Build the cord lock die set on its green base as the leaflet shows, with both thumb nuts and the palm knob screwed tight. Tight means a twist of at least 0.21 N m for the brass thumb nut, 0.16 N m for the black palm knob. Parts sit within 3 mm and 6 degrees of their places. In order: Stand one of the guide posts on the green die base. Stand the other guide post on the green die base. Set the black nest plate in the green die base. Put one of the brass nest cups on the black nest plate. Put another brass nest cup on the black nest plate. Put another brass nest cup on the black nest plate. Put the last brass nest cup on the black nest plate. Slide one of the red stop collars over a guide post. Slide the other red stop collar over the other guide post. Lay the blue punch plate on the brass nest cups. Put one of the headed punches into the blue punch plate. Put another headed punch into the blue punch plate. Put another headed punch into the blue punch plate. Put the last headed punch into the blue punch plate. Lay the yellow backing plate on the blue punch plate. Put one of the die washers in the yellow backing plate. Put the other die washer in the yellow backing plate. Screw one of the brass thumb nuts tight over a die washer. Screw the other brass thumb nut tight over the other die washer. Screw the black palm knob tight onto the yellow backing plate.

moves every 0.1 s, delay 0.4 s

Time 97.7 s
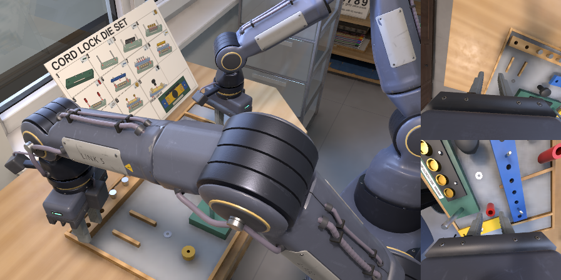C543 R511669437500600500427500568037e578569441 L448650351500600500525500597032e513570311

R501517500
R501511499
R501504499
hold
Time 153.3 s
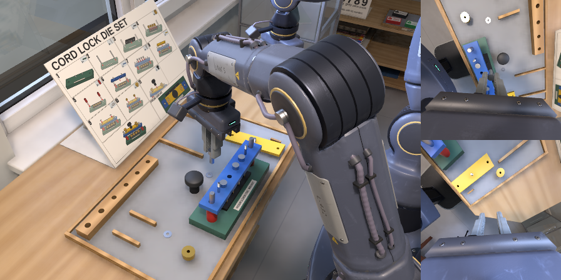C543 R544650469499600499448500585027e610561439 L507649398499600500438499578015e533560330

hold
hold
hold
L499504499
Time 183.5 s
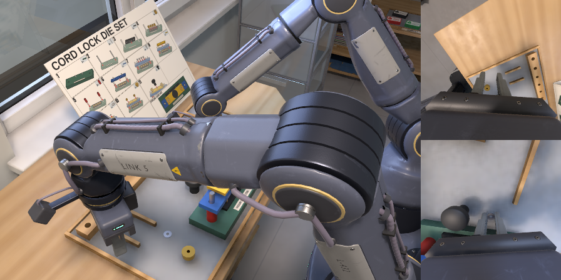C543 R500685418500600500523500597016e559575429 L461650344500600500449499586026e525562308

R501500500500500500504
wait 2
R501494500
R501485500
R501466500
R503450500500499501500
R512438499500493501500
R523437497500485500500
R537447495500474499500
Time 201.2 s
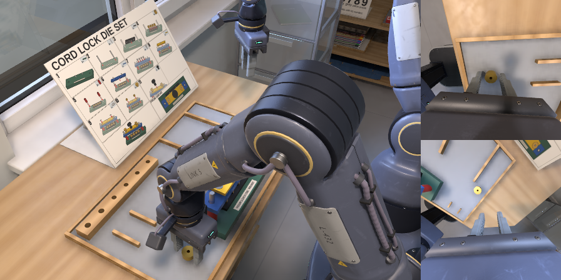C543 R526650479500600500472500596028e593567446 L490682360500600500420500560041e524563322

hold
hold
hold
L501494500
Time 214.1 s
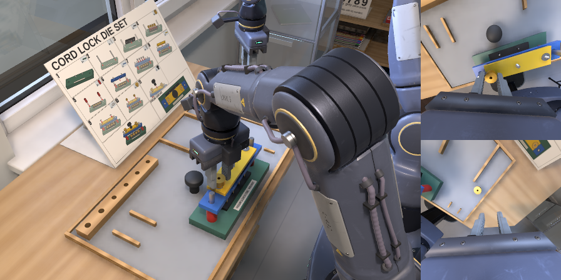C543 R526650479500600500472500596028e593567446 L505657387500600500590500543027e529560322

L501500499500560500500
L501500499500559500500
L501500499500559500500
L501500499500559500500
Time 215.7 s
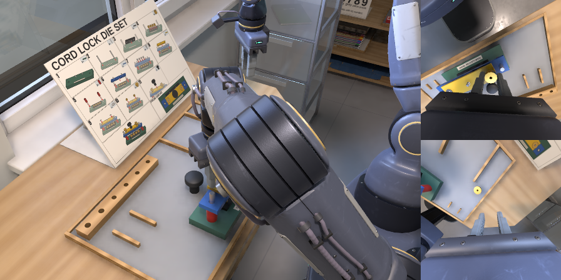C543 R526650479500600500472500596028e593566446 L505657387500600500410500456027e514568314

L500500499500500500508
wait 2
L501499499500497500500
L501499499500485500500
L501499500500470500500
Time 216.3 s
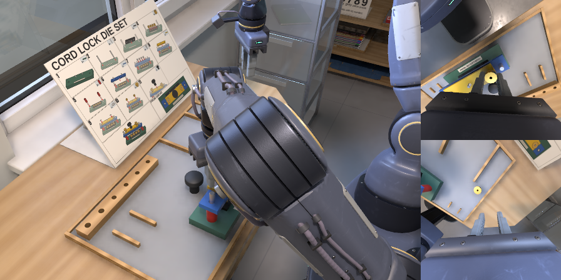C543 R526650479500600500472500596028e593566446 L505657387500600500410500457037e514569314

L501499500500455500500
L501499499500446501500
L500499499500440501500
L500499499500440500500
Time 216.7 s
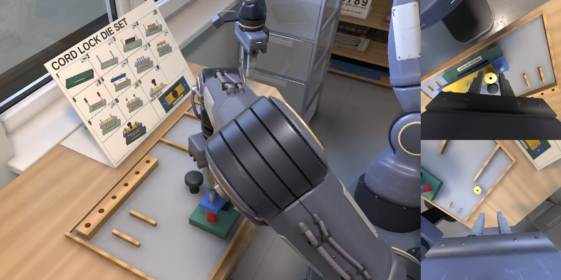C543 R526650479500600500472500596028e593566446 L505657386500600500417500444035e515568315

L501499500501439500500
L501499499500439500500
L501500499500439500500
L500500500500439500500
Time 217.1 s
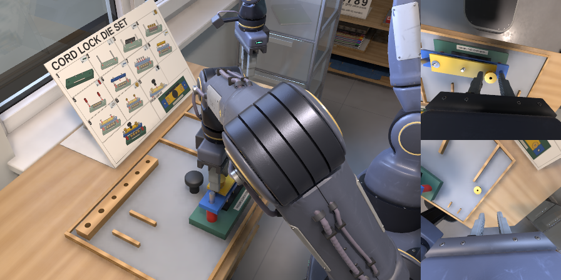C543 R526650479500600500472500596028e593566446 L505657387500600500482500402035e520565317

L501499499500440500500
L501499499500439500500
L501500499500439500500
L500500499500439500500
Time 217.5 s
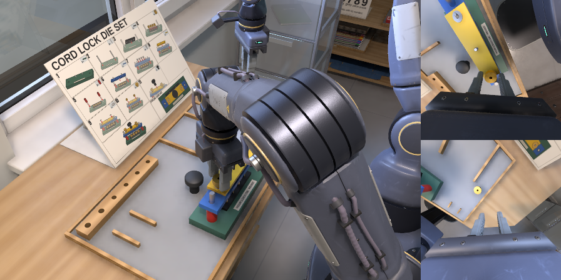C543 R526650479500600500472500596028e593566446 L505657387500600500566500425035e524563319

L500499499500439500500
L501499499500439501500
L501499500500438501500
L501499499500439500500
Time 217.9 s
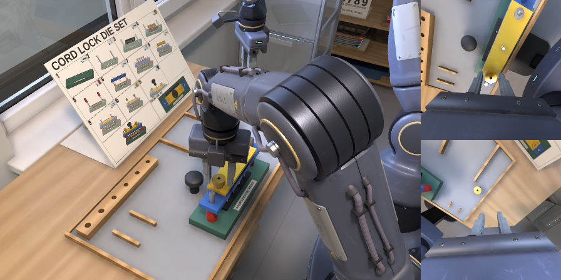C543 R526650479500600500472500596028e593566446 L505657387500600500600500504035e528561322

L500499499501439500500
L500500499501440500500
L501500499500438500500
L501499499500439500500
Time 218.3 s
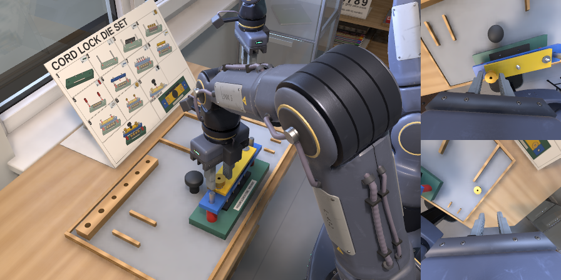C543 R526650479500600500472500596028e593566446 L505657387499600500559501581035e533559324

L501499499500440500500
L501500499500440500500
L500500499500439500500
L500499500501440501500
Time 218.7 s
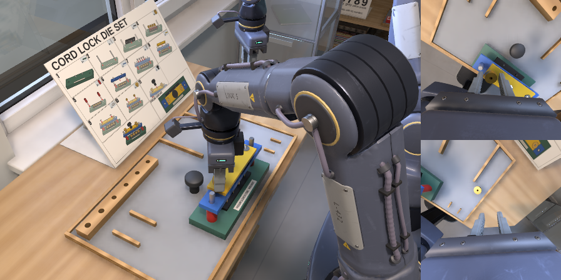C543 R526650479500600500472500596028e593566446 L505657387500600500474500597035e537558327

L500499500501450501500
L501500499500462500493
L501500499500478500500
L501499499500492500493
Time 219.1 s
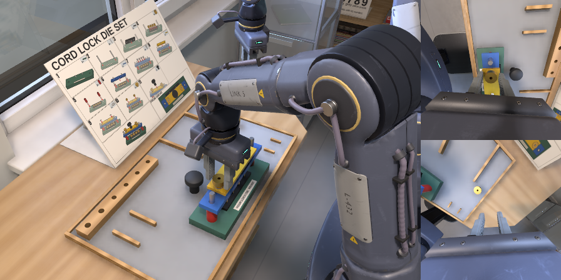C543 R526650480500600500472500596028e593566446 L505657387500600500409500540035e542557330

hold
L500499499500500500493
hold
L500500499500503500493
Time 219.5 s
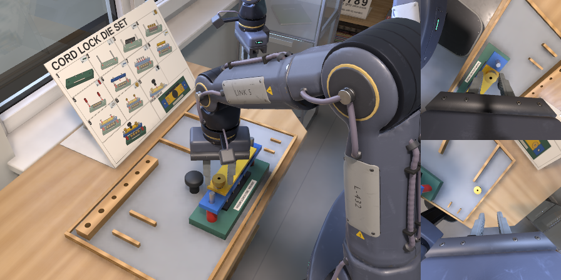C543 R526650480500600500472500596028e593566446 L506657387500600500400500494031e545557332

L500500499500515500500
L500500499500530500493
L500500499500545500500
L501500499500555500500
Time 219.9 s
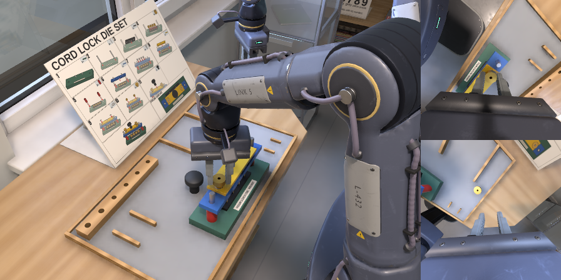C543 R526650480500600500472500596028e593566446 L505657387500600500400500494026e544557332

L501500499500560500500
L500500499500561500500
L500500499500562500500
L500500499500561500500
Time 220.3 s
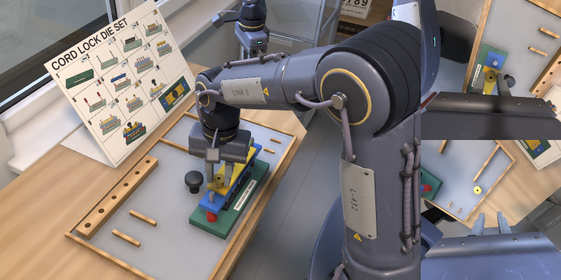C543 R526650480500600500472500596028e593566446 L505657387500600500410500543026e540557330

L501500499500561500500
L501500499500560500500
L501500499500561500500
L500500499500562500500
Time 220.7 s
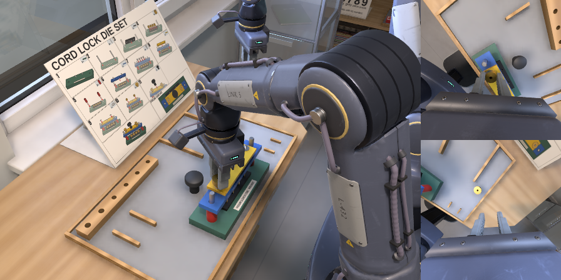C543 R526650480500600500472500596028e593566446 L505657387500600500478500598026e535558326

L500500499500561500500
L500500499500561500500
L501500499500561500500
L501500499500560501500
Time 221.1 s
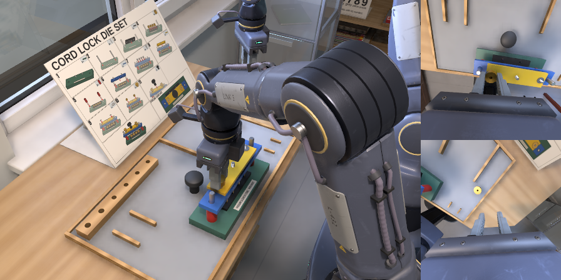C543 R526650479500600500472500596028e593566446 L505657387500600500561500579026e531560323

L501500499500561501500
L501500499499561500500
L500500500499561500500
L501500499500561500500
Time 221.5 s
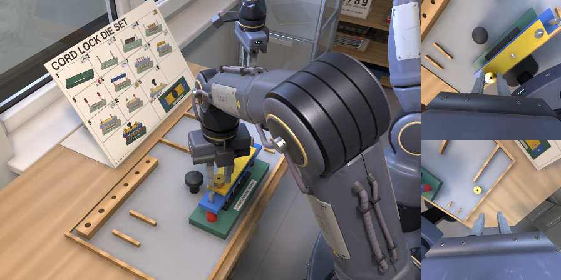C543 R526650479500600500472500596028e593566446 L505657387500600500600500501026e527561320

L501500499500561500500
L501500499500561500500
L501500499500562500500
L501500499500562500500
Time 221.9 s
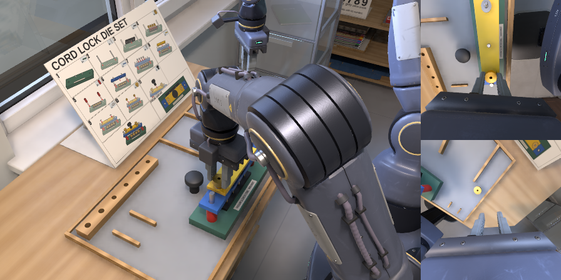C543 R526650479500600500472500596028e593566446 L505657387500600500564500423026e522563318

L501500499500561500500
L501500499500560500500
L500500499500550500500
L500500499500540500500
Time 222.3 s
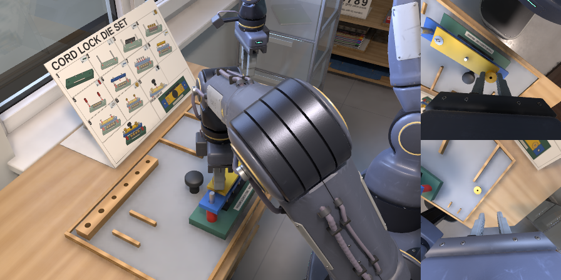C543 R526650479500600500472500596028e593566446 L505657387500600500480500402026e518566316

L500500499500523500500
hold
hold
hold
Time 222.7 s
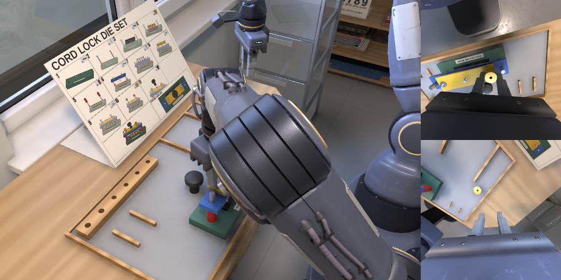C543 R526650480500600500472500596028e593566446 L505657387500600500416500445026e514569314

L501500499500500500514
L501500499500500500510
hold
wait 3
L500499499500490500500
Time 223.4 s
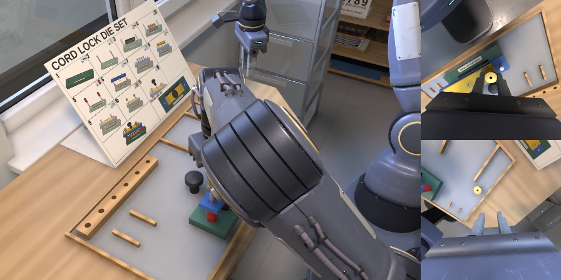C543 R526650479500600500472500596028e593566446 L505657387500600500410500457026e514569314

L500499499500471500500
L501499500500455500500
L501499500500445500500
L501499500500440501500
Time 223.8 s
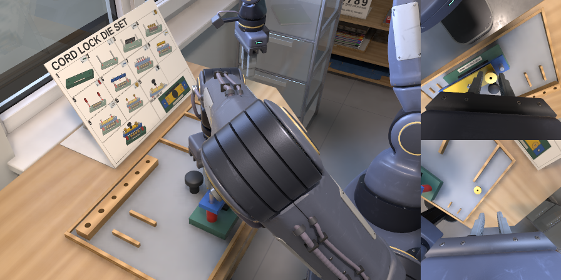C543 R526650479500600500472500596028e593566446 L505657387500600500410500456036e514569314

L501499499500439501500
L501500499500440500500
L500500499500440500500
L500499499500439500500
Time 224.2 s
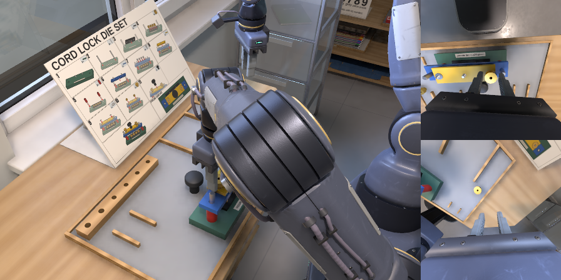C543 R526650479500600500472500596028e593566446 L505657387500600500459500409036e518566316

L501499499500439500500
L501499500500440500500
L501499500500440501500
L500499499500438501500
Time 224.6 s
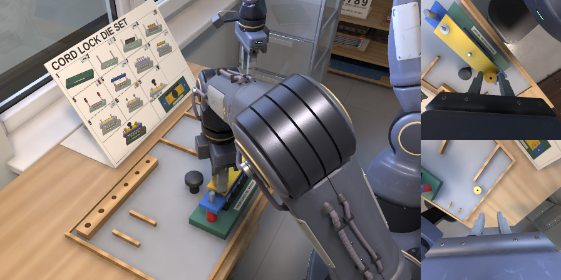C543 R526650479500600500472500596028e593566446 L505657387500600500545500411036e523563319

L501500499500438500500
L500500499501440500500
L501499499501440500500
L501499499500438500500
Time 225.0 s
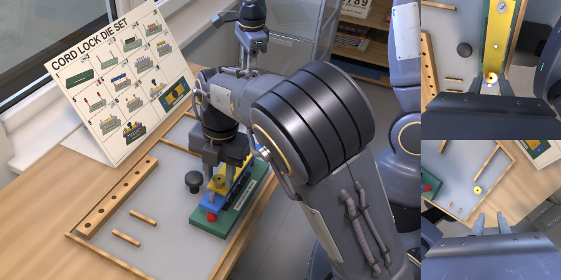C543 R526650479500600500472500596028e593566446 L505657387499600500598500479036e527561321

L500499499500439500500
L500500499500439500500
L501500499500438500500
L501499500500442500500
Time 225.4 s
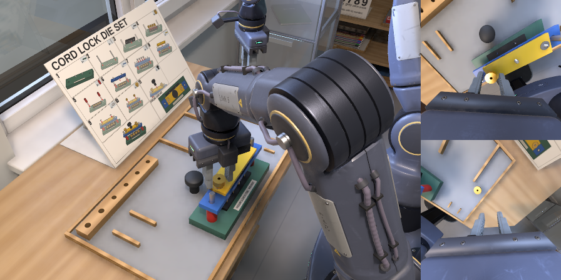C543 R526650479500600500472500596028e593566446 L506657387500600500578500563036e531560323

L501499499500448500500
L500500499500462500493
L501500499500481500500
L501499499500495501493
